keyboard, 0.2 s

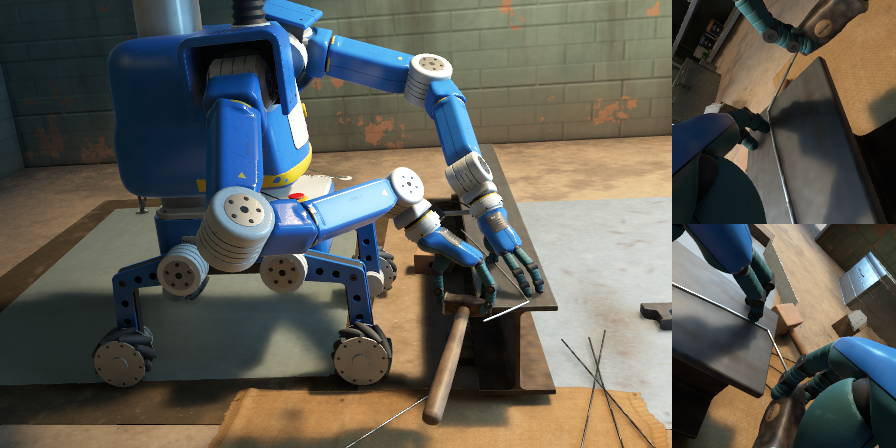R 177 566 1155, 0 100 -4, 92 -1 -40, 56, tips 13 12 124, 25 77 125, -1 89 126. L 291 591 1273, 24 97 4, -29 3 96, 96, tips 14 37 105, 27 -131 106, 3 -129 109. Base. Camera 784, -3 33 94, 100 8 0

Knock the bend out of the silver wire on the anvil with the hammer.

R> a15 f1 w16 e3 l1 x15 L> middle 0 -1 0
